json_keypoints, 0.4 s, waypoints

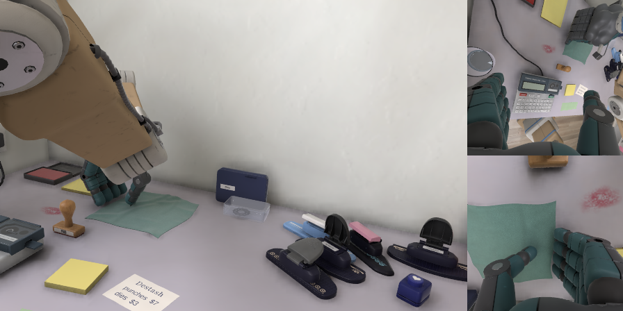R 636 -438 32, -1 0 -100, 74 67 -1, 33, tips 0 -31 180, 43 28 183, 14 28 183, -14 28 183, -43 28 183. L 598 -119 235, -15 -40 -90, -40 -81 42, 156, tips 0 97 180, 43 -93 183, 14 -93 183, -14 -93 183, -43 -93 183. Camera -293 -282 426, 86 -43 -29, -43 -90 7
{"right": {"points": [637.3, -437.8, 152.4, 617.0, -455.8, 32.6, 656.0, -420.2, 32.2], "thumb": [0.0, -30.9, 180.3], "index": [42.7, 27.7, 183.5], "middle": [14.2, 27.7, 183.5], "ring": [-14.2, 27.7, 183.5], "little": [-42.7, 27.7, 183.5]}, "left": {"points": [616.1, -71.0, 344.0, 562.7, -190.4, 272.9, 633.8, -47.4, 198.1], "thumb": [0.0, 96.6, 180.2], "index": [42.7, -93.4, 183.4], "middle": [14.2, -93.4, 183.4], "ring": [-14.2, -93.4, 183.4], "little": [-42.7, -93.4, 183.4]}}

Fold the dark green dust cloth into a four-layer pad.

{"right": {"points": [636.1, -437.9, 145.6, 615.9, -456.0, 25.8, 654.9, -420.3, 25.4], "thumb": [0.0, -30.8, 180.4], "index": [42.7, 27.8, 183.4], "middle": [14.2, 27.8, 183.4], "ring": [-14.2, 27.8, 183.4], "little": [-42.7, 27.8, 183.4]}, "left": {"points": [616.0, -71.0, 344.0, 562.6, -190.5, 272.8, 633.8, -47.4, 198.1]}}
